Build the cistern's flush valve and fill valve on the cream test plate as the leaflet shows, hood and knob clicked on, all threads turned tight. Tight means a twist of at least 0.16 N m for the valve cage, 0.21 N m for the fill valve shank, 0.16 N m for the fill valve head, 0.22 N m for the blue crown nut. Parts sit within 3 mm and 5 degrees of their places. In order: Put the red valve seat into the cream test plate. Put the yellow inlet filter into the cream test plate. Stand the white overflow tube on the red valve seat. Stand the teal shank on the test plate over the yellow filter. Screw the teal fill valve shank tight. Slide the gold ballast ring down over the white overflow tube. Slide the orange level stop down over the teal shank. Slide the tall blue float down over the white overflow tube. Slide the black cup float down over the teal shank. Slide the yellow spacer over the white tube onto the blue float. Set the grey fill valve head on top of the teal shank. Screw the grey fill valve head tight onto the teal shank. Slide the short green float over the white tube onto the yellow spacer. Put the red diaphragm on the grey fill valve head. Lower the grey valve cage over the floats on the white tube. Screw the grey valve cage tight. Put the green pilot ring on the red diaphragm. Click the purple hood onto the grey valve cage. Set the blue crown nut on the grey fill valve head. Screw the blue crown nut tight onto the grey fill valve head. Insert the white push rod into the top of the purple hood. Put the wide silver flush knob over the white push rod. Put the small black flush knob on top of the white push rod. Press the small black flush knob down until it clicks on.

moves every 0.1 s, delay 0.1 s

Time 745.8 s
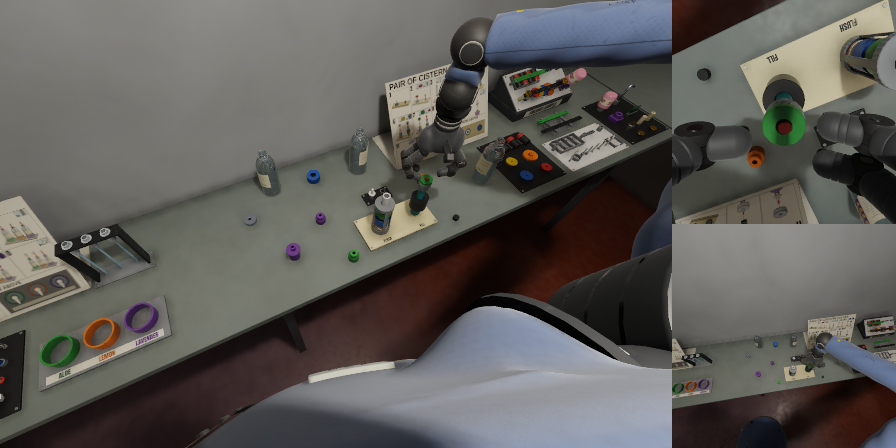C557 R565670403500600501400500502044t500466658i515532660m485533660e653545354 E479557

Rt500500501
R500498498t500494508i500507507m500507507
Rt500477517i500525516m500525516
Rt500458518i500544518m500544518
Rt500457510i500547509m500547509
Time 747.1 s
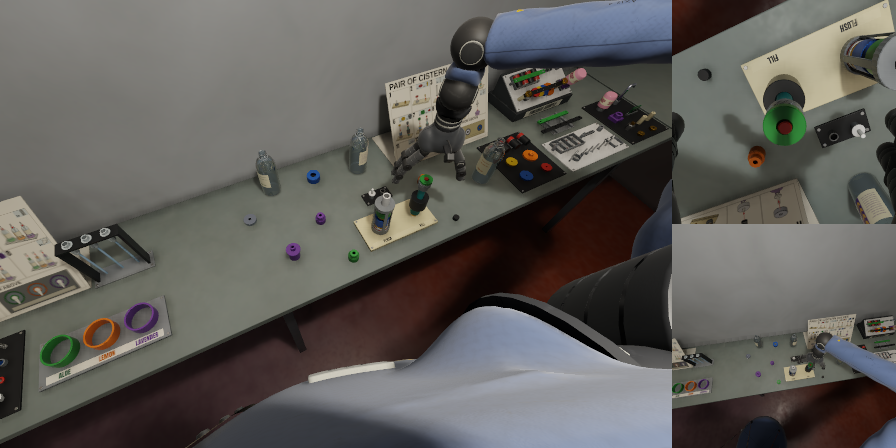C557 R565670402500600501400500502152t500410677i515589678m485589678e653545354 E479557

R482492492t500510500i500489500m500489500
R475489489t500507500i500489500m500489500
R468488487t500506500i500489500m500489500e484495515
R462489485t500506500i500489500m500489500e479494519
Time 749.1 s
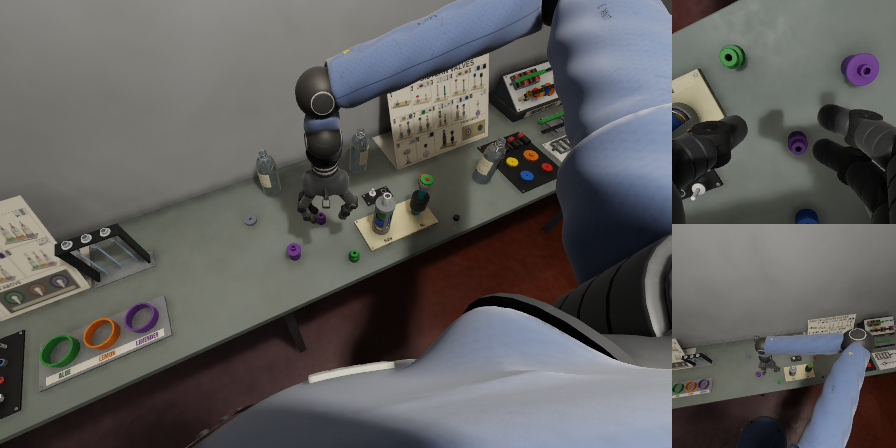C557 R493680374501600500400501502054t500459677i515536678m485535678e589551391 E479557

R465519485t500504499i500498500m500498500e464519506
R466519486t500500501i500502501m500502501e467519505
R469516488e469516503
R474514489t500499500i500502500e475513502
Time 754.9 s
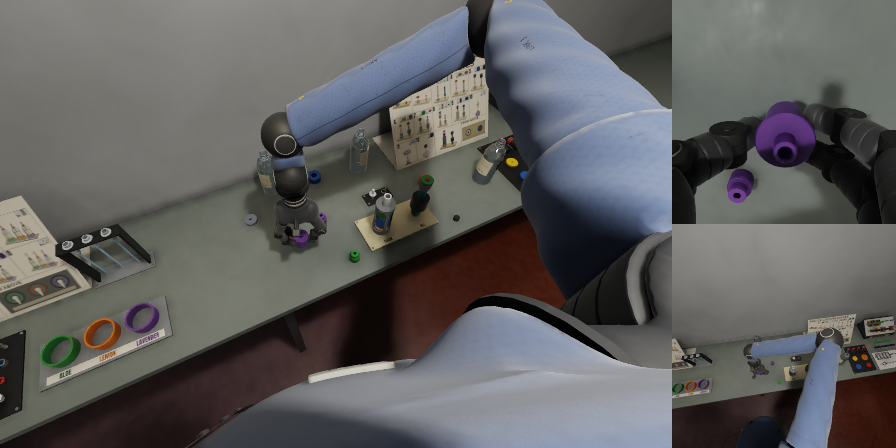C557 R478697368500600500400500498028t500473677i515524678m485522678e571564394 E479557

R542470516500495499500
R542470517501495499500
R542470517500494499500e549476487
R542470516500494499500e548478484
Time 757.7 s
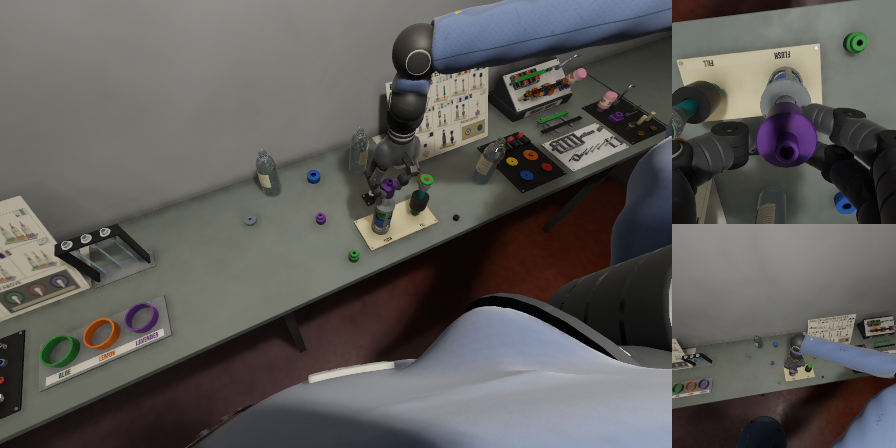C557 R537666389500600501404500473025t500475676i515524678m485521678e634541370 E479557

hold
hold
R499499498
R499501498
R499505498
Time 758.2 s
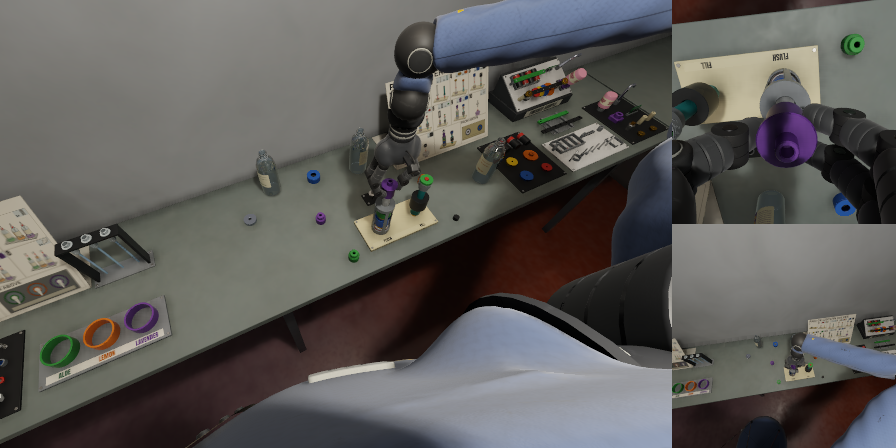C557 R536667389499600500404499473025t500475676i515524678m485521678e635542369 E479557

R499509498500501500500e499502501
R499515499
R499519499
R500515498
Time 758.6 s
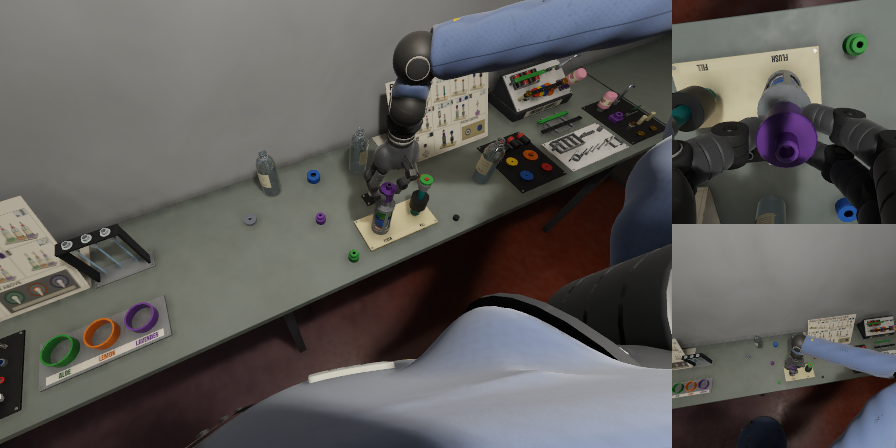C557 R536671389499600499404499474025t500475676i515524678m485521678e634543370 E479557

R500507498
R499501499
R499499498
hold
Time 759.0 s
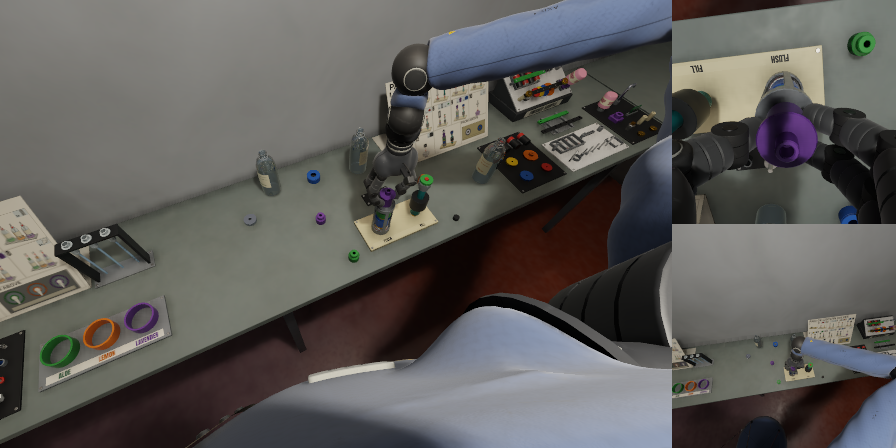C557 R536676389499600499404499474025t500475676i515524678m485521678e633545371 E479557

hold
hold
Rt500517494i500485495m500486495
Rt500528488i500477491m500478491
R499500499t500533484i500473489m500473489
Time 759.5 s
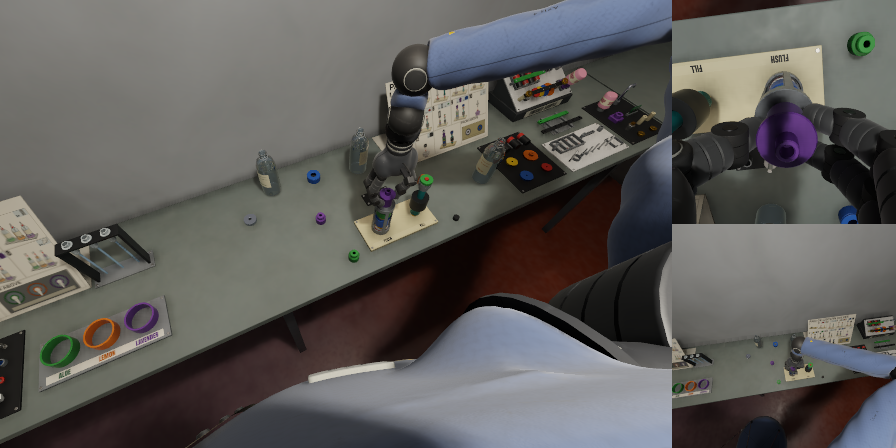C557 R536676389499600499404499474025t500475676i515523678m485521678e633546371 E479557

R499502499t500533484i500473489m500473489
R500504498i500472489
R500506498
R500509498
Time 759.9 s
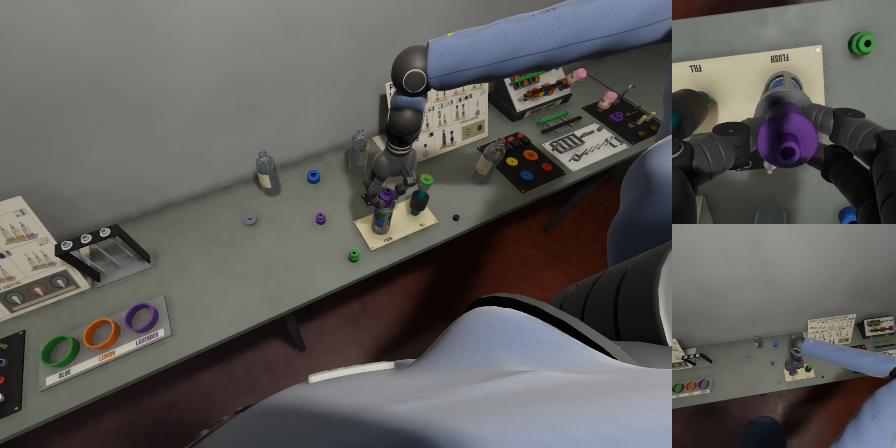C557 R536677389499600500404499474023t500476675i515523678m485521678e633546371 E479557

R500512498
R500513498
R500513498
R500513497
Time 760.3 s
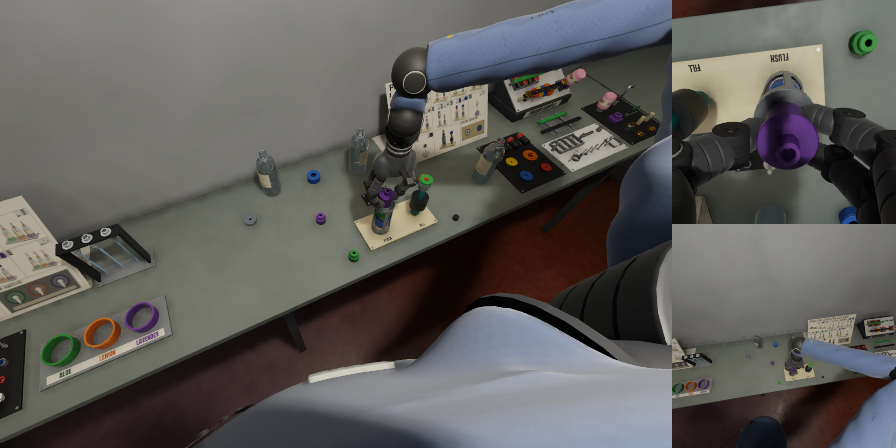C557 R536678390499600500404499473023t500476675i515523677m485520677e633547372 E479557

hold
hold
R500509497
R500504497
R500500497
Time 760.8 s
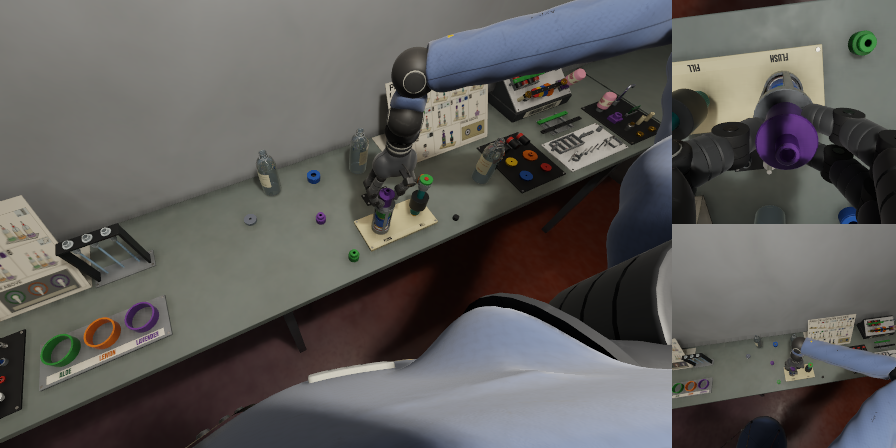C557 R536678390499600499404498473023t500476675i515522677m485520677e633547372 E479557

R500496497
R500496497
hold
hold
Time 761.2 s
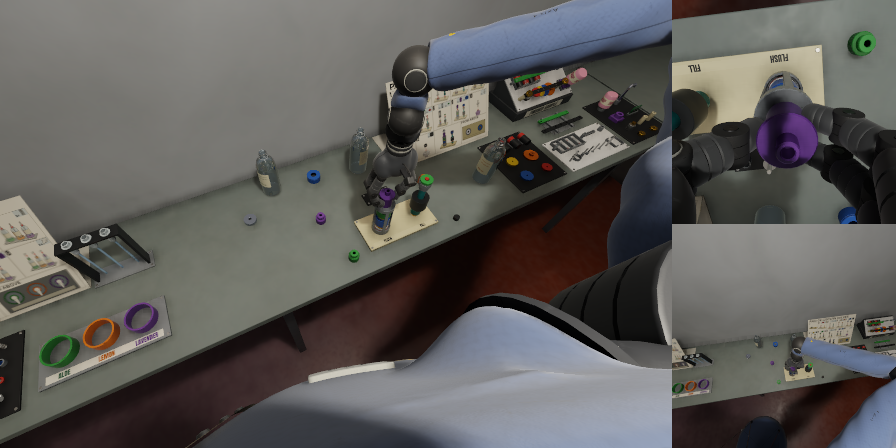C557 R536677389498600499404498473023t500476675i515523678m485520677e634547370 E479557

Rt500517493i500486495m500486495
Rt500501500i500499500m500499500
Rt500499500i500501500m500501500
Rt500498500i500502500m500502500
Rt500497499i500503499m500503499
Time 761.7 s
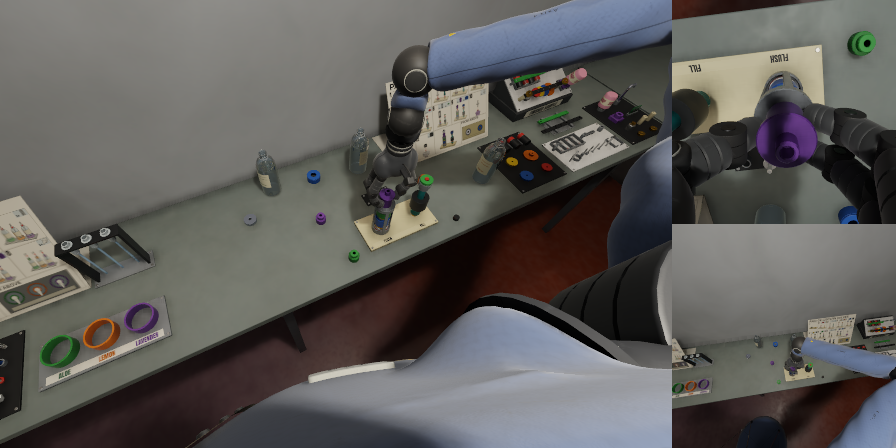C557 R536677389499600500404499474028t500473676i515525678m485522678e634546370 E479557

Rt500492500i500508500m500511500
Rt500490501i500512500m500515500
Rt500493501i500509500
Ri500504500m500505500
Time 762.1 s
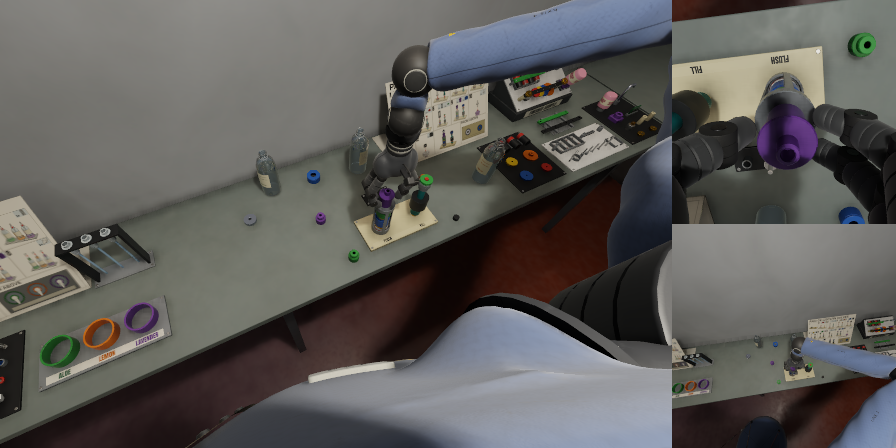C557 R537677389499600499404499474047t500465676i515534678m485535678e633546371 E479557

Rm500499500
Rm500498500
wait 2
R499493499t500497500i500502500m500502500e501496499
R499487499e502494498
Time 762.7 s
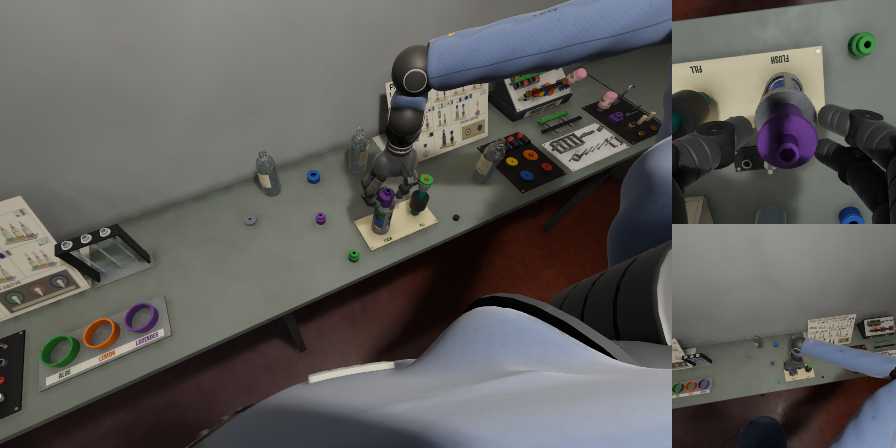C557 R536677389499600499404499474050t500463676i515536678m485536678e633546371 E479557

R497479500t500498500e502491498
R494475504e499489500
R486479512
R479489519
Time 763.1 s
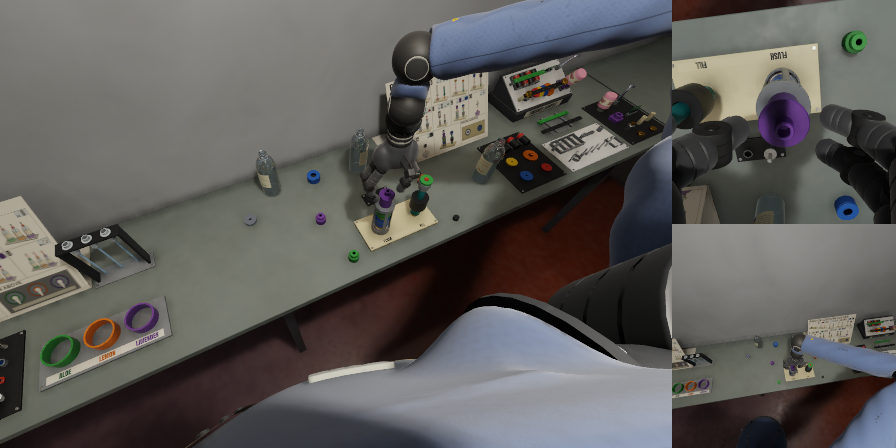C557 R535669390499600500404499474055t500461676i515538678m485538678e633542371 E479557

R470502527
R464515533e459507524
R462523535e454509525
R462526535
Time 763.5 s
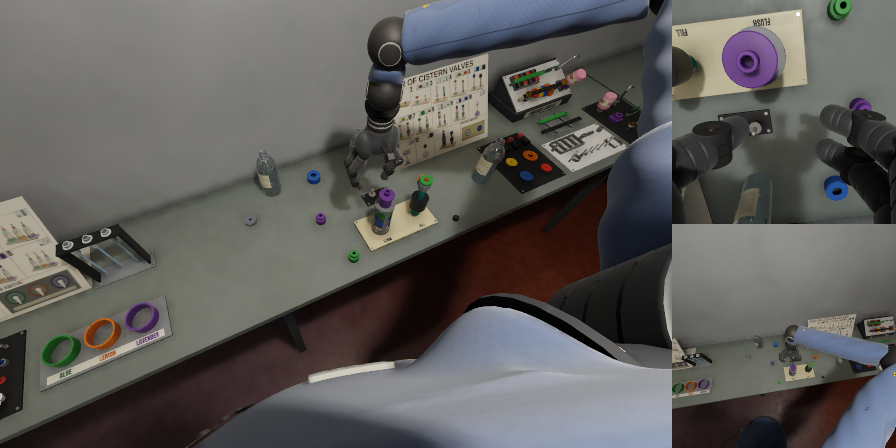C557 R523670402499600499404499474055t500461676i515538678m485538678e620542379 E479557

R462527535502500500500
R463529535
R462528535e452519517
R463528535e451519515
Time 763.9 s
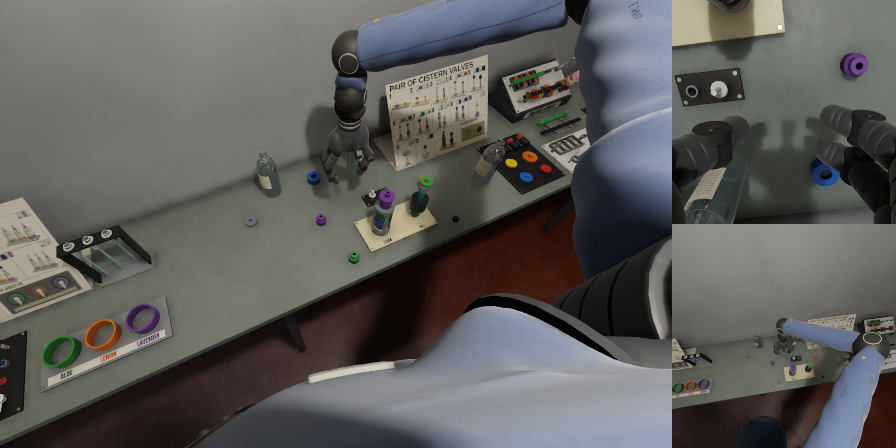C557 R507684417500600499404500474055t500461676i515538678m485538678e599550388 E479557

R462527536e449522513
R462526536502500500500e448521510
R467525531e452520507
R472520525
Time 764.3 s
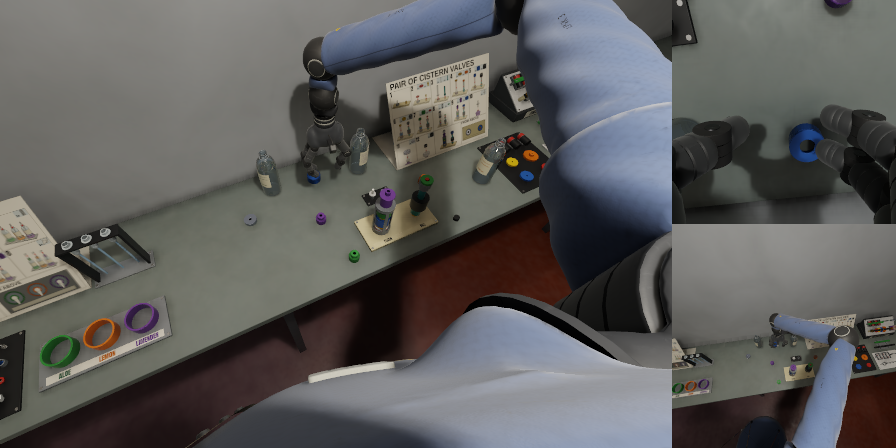C557 R490695433500600499404500474055t500461676i515538678m485538678e576556393 E479557

R481513518
R489508510
R496502504
hold
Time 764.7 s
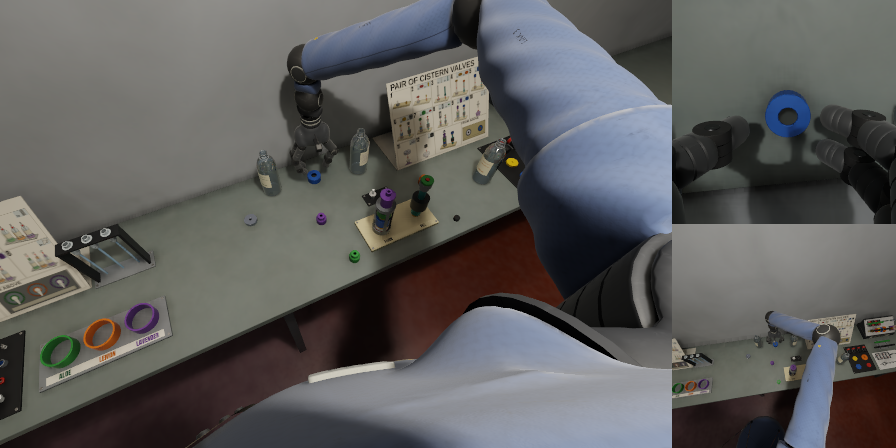C557 R482702442500600499404500474055t500461676i515538678m485538678e564562394 E479557

hold
hold
R498504499
R498509499
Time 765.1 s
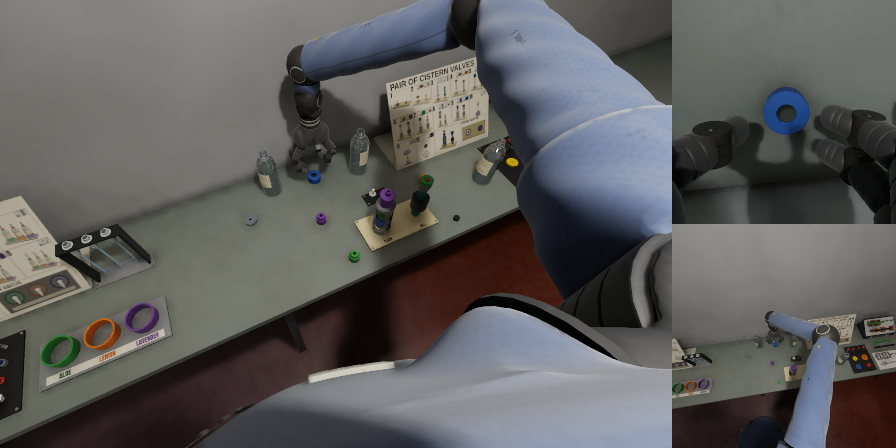C557 R481702442500600500404500474055t500461676i515538678m485538678e563562395 E479557

R498516500
R498521500
R499522498
R500517499501499500500
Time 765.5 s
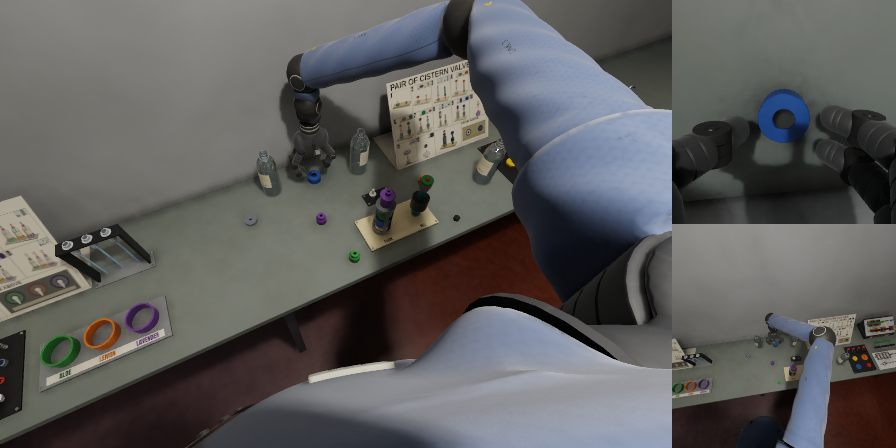C557 R480710443500600500404500474055t500461676i515538678m485538678e561567394 E479557

R500511499
R500505499
R499500498
R499499498
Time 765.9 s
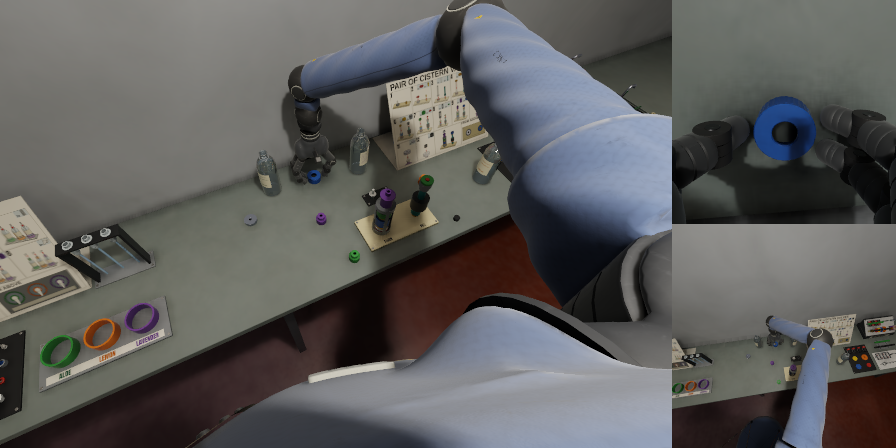C557 R481716443500600500404500473055t500461676i515538678m485538678e559571394 E479557

hold
hold
Rt500504500i500496500m500496500
Rt500505500m500495500
R500498499t500505500i500495500m500495500
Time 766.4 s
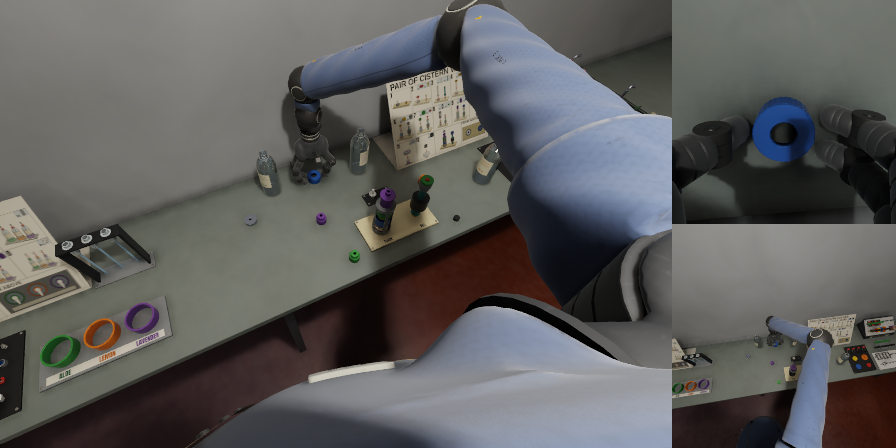C557 R480716442500600500404500473053t500461676i515537678m485537678e559571394 E479557

Rt500505500i500495500m500495500
Rt500505500i500496500m500495500
Rt500505500i500496500m500495500
Rt500499500i500501500m500499500
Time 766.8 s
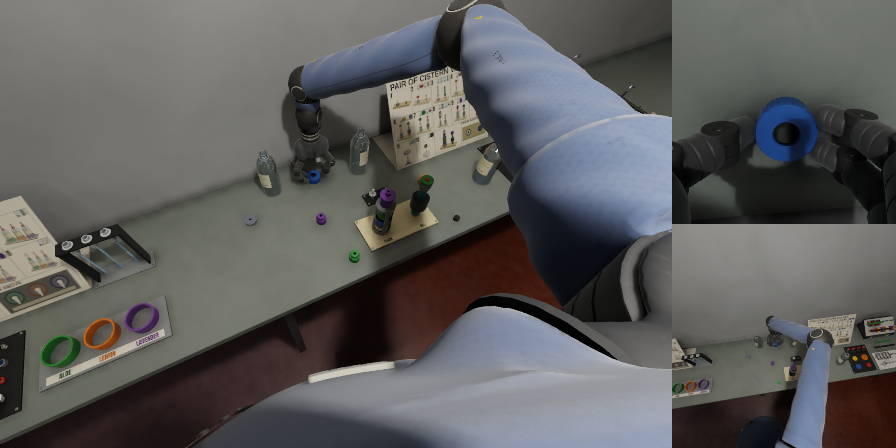C557 R480716443500600500404500473042t500467677i515532678m485531678e559571394 E479557

Rt500503499i500498499m500498499
Rt500505498i500496499m500496499
Rm500497499
Rt500505499m500497499
R500494498
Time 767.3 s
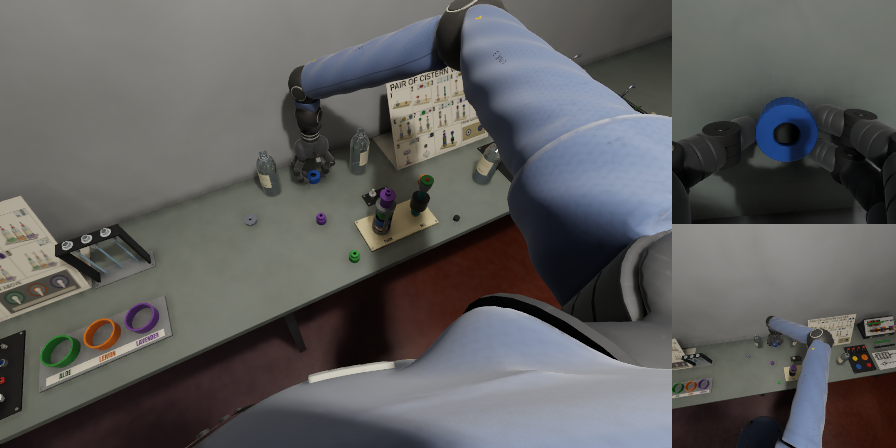C557 R481716443500600500404500473040t500468676i515532678m485530678e559571394 E479557

R500489498e496494502
R499480499
R499474499
R500476498
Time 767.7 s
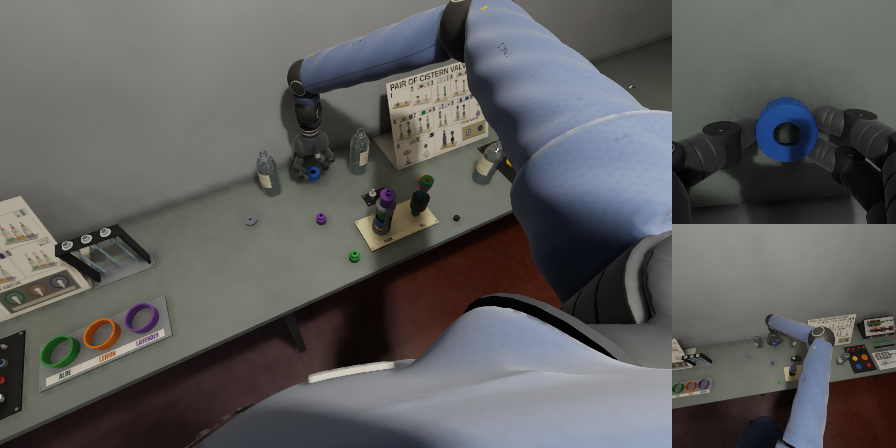C557 R480710442500600501404500473040t500468676i515532678m485530678e560567394 E479557

R500483499
R500492498
R499496499
hold
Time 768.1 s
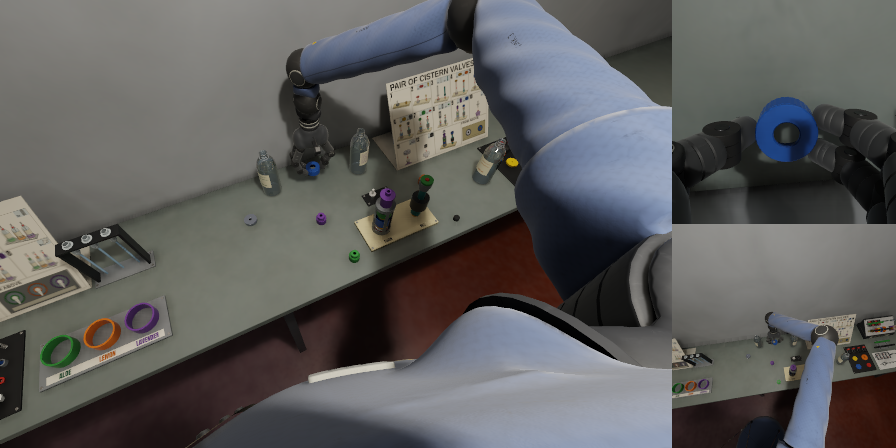C557 R480705442500600501404500473040t500468676i515532678m485530678e562563395 E479557

hold
R503496497500498500500
R507494494500496500500
R514490491500492500500
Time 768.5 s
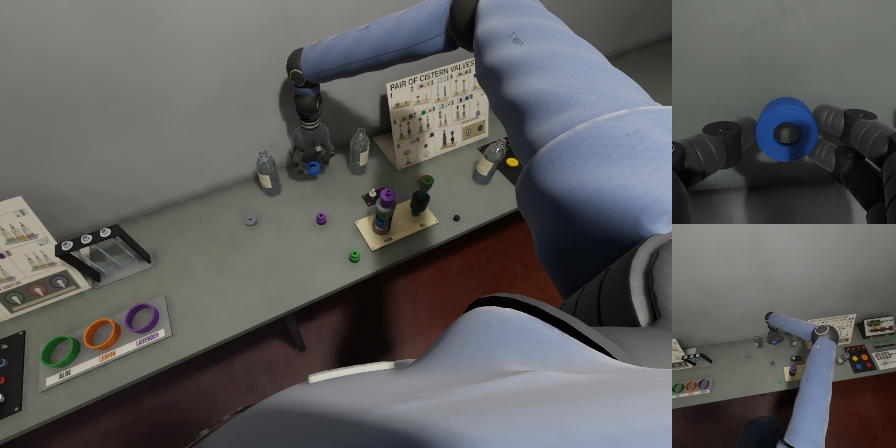C557 R482704442500600500404500471040t500468676i515532678m485530678e563563394 E479557

R520487488500488499500
R525484486500485499500
R528483483499482500500e526482498
R530481482499481500500
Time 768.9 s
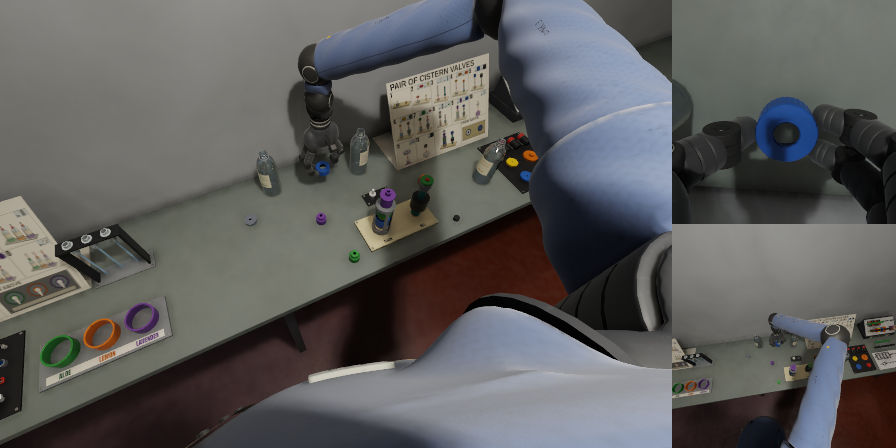C557 R491698437500600501412501453040t500468676i515532678m485530678e572557394 E479557

R530481482499482499500
R530481483499482499500
R529482483499482500500
R529482483499482500500
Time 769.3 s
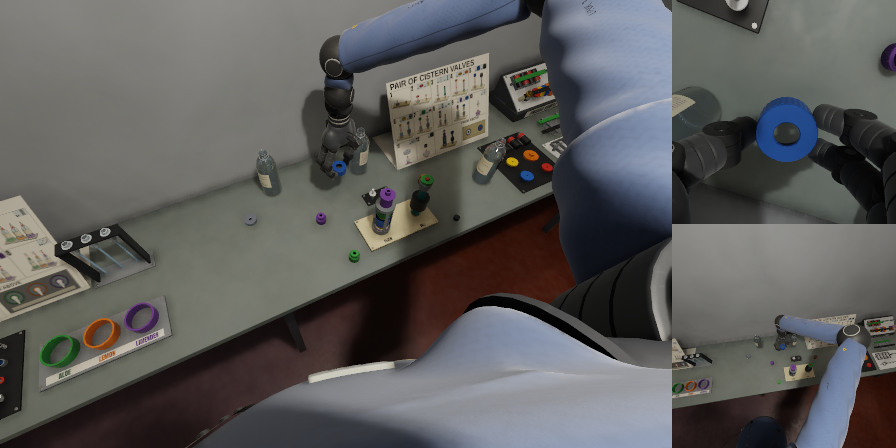C557 R504690430501600501429501430040t500468676i515532678m485530678e586548392 E479557

R530482482499482499500e527482491
R530481483499481499500e527482490
R529481483499481499500
R529480483499482499500e533496487
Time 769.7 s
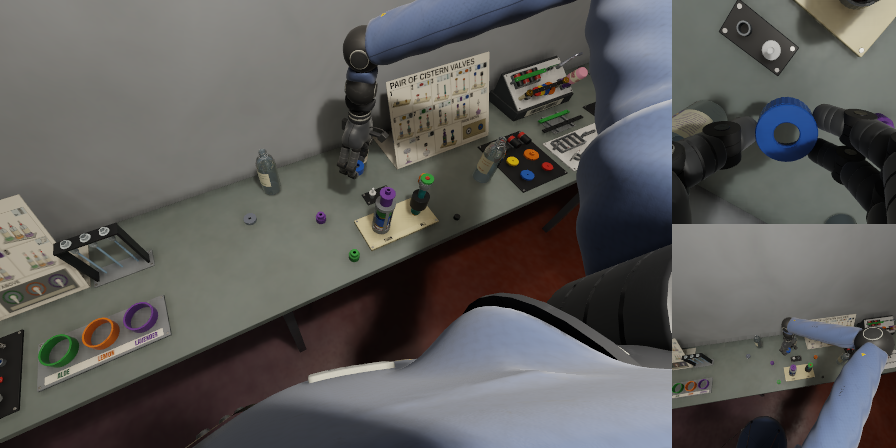C557 R517682423501600500452500412040t500468676i515532678m485530678e600539387 E479557

R530482482499482499500e536502485
R530482483500482500500e536501483
R529483483500482499500e537505482
R529481483500482499500e535503481
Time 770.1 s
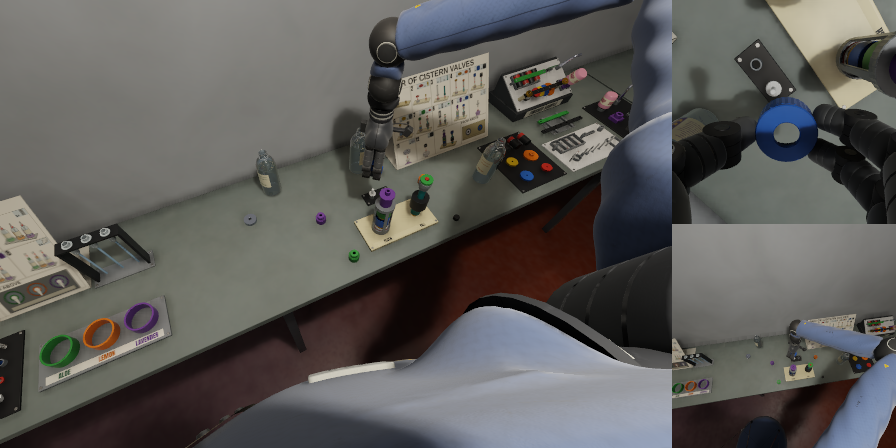C557 R531675416501600501478501402040t500468676i515532678m485530678e616538380 E479557

R529481482499482499500
R529481482499481499500
R529481483499481499500
R530482483500482499500
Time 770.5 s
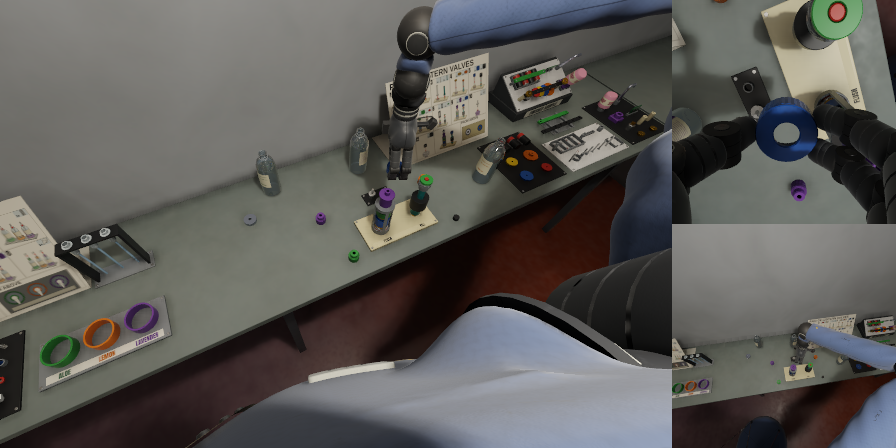C557 R544668409502600501506500400040t500468676i515532678m485530678e631537372 E479557

R529482483500482499500
R526483484499484499500
R521486486499487499500
R514490491500491499500e516498486
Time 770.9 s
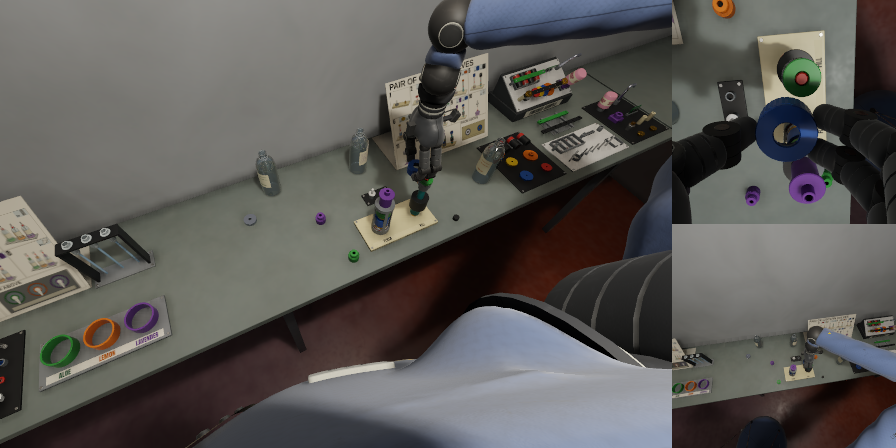C557 R556661403502600501532500405040t500468676i515532678m485530678e644535362 E479557

R508493494500494500500e509498491
hold
R500498498
hold
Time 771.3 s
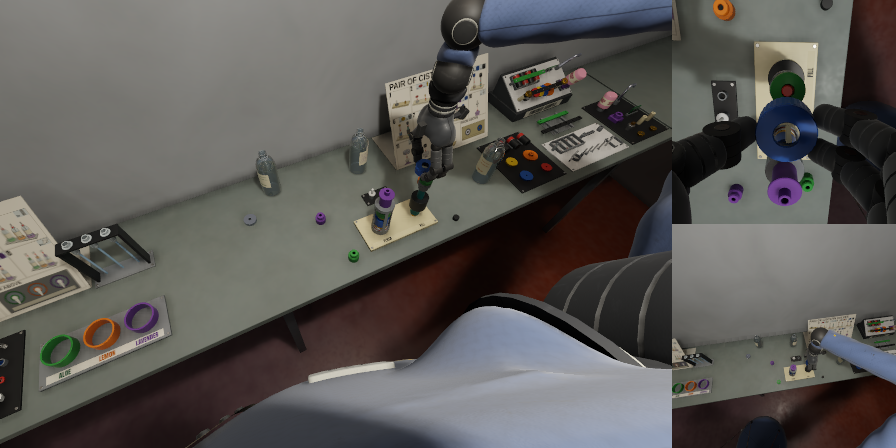C557 R560659401502600501539500408040t500468676i515532678m485530678e649534357 E479557

hold
R501500499t500506499i500495499m500496499
R503503500t500510497i500492498m500493498
R506508501500499500500t500511497i500491498m500491498
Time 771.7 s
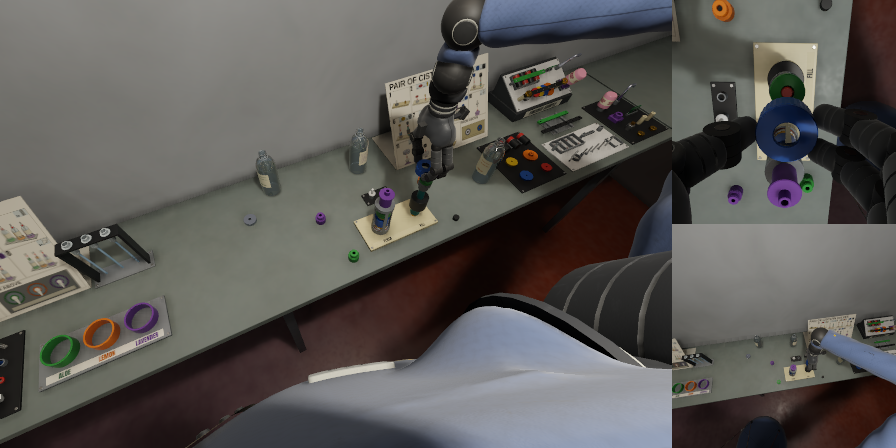C557 R560659401502600501539500408040t500469676i515531678m485530678e649534357 E479557

R508512502t500511497i500490498
R508513502m500491498
R507511501i500491498
R505507500t500511497
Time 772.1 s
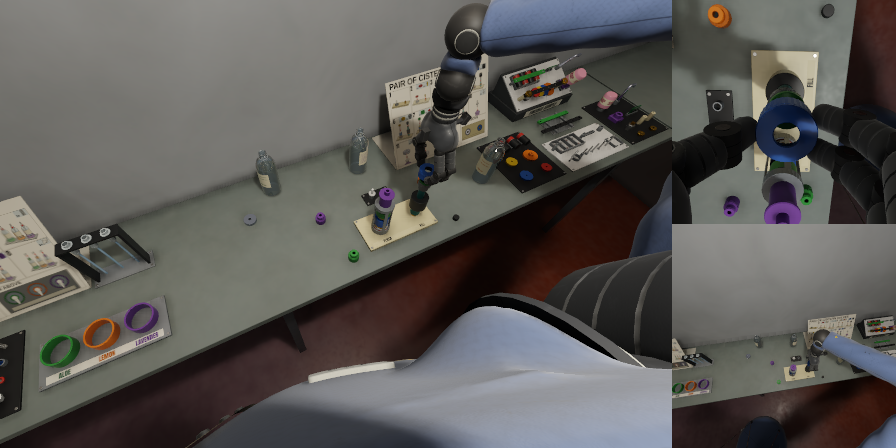C557 R564665402502600501540500408038t500469676i515531678m485529678e650537357 E479557

R502504499500500501500
R500501499
R499499499500500500500
hold
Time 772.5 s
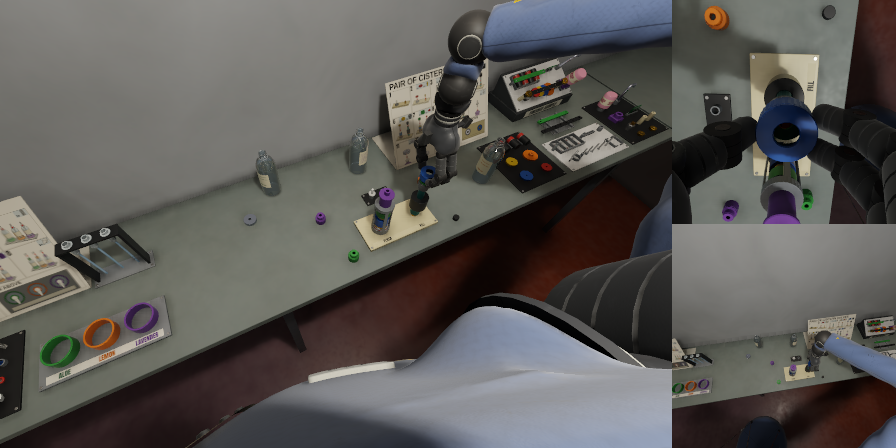C557 R565667403501600500540500408038t500469676i515531678m485529678e651538356 E479557

hold
R499499499
R499500498
R499503498
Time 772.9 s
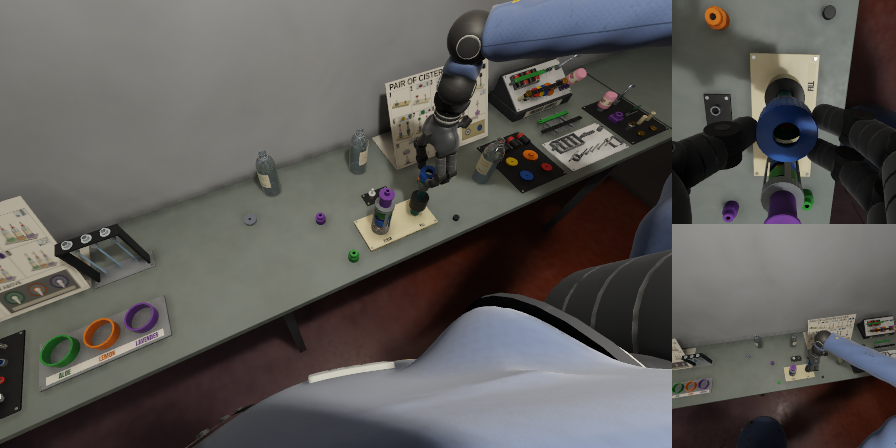C557 R565667403502600500540500408038t500469676i515531678m485529678e650538356 E479557

R499506499
R500507499
R500507498
R499506498
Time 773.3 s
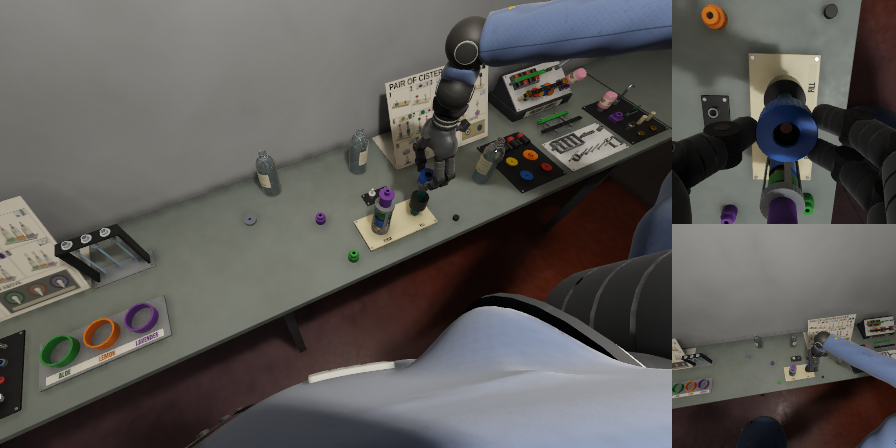C557 R565671403502600500540499408038t500469676i515531678m485529678e650539357 E479557

R499504499
hold
hold
R501499498500520500500
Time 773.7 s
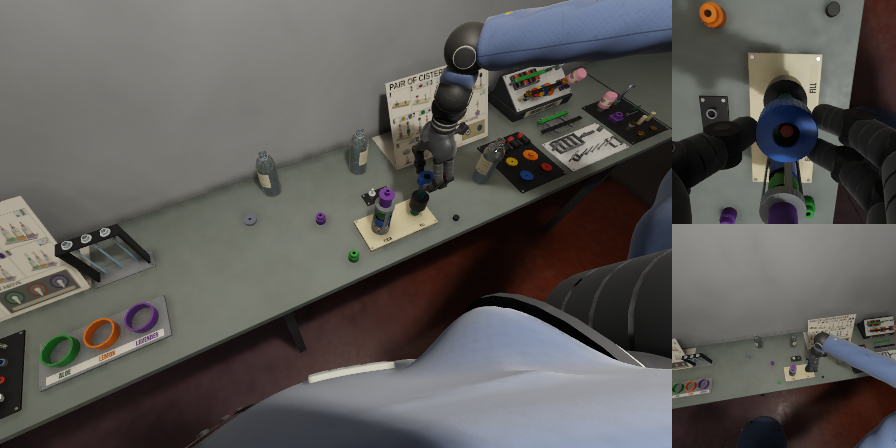C557 R565672403502600500540500408038t500469676i515531678m485529678e649540357 E479557

R501499498500541500500
R501499498500548500500
R501499498500548500500
R501499498500548500500e501502499
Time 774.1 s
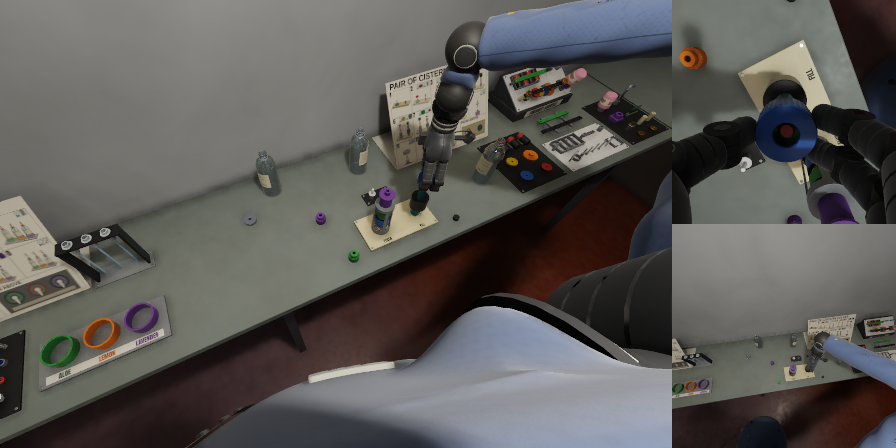C557 R565672403501600500484500401038t500469676i515530678m485529678e650542356 E479557

R500499497500548500500
R500499497500548500500
R500499497500548500500
R500499496500548500500e501504498
